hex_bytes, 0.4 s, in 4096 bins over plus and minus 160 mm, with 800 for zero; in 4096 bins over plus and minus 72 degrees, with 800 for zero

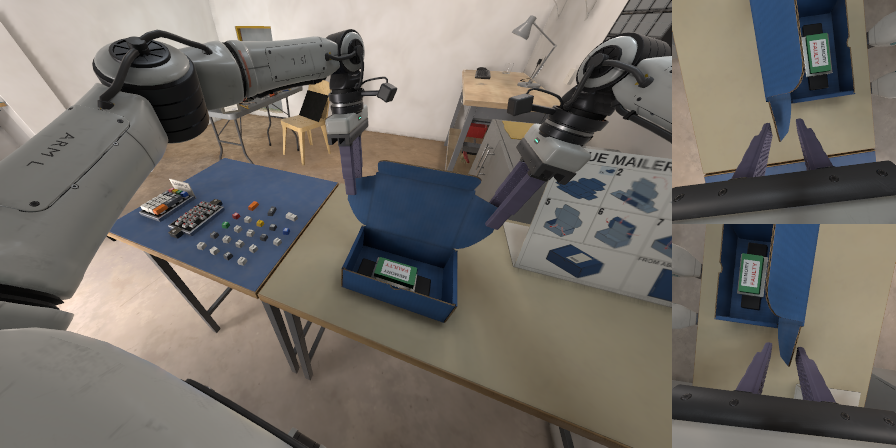R 326 298 357, -17 99 1, 38 5 92, 40. L 45 297 474, 13 99 -10, -38 -5 -92, 40. Base. Camera 472, 0 67 74, 100 0 0

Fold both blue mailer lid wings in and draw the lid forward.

7F67FF829800800800B0C8027FE82C800800800AF7800800800
